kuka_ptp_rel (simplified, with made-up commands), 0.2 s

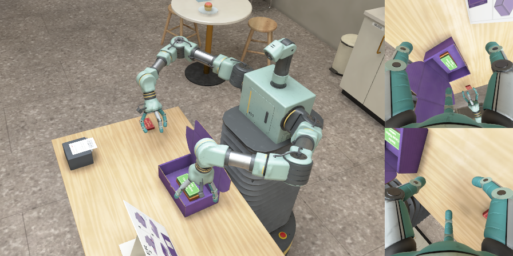R joints 101 71 -111 104 -82 74 -84, 445 -318 902, 4 51 -86, -7 -86 -51, 100, tips 0 -58 147, 50 29 147, -51 29 146. L joints 115 38 -107 89 -91 95 17, 532 177 1033, 0 -21 -98, 100 -4 0, 142, tips 0 82 146, 71 -41 147, -71 -41 146. Torso joints 319. Base. Camera 1046 906 2127, -41 -62 -67, -85 52 4

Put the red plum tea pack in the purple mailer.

R: PTP_REL {A1 -0.30, A2 3.21, A3 -0.64, A4 -5.56, A5 0.19, A6 4.06, A7 -9.39}
R: GRIP(99.7)
